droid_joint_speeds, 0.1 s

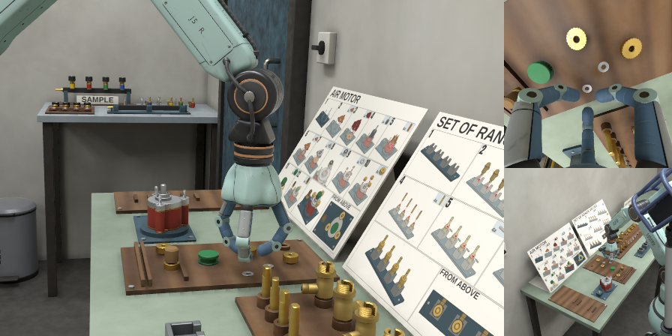R joints 24 35 97 5 41 28, 465 -211 30, 0 0 -100, 57 -82 0, 26, tips 0 -21 133, 18 10 132, -18 10 132. Torso joints 277. Base. Camera 225 -1052 364, 27 94 -22, 96 -26 4

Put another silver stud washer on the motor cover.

[-0.01, 0.13, 0.02, 0.01, -0.14, -0.01, 0.82, 0.000, 0.000, 0.000, 0.000, 0.000, 0.000, 0.000, 0.000, 0.000, 0.000, 0.000, 0.000, 0.00]
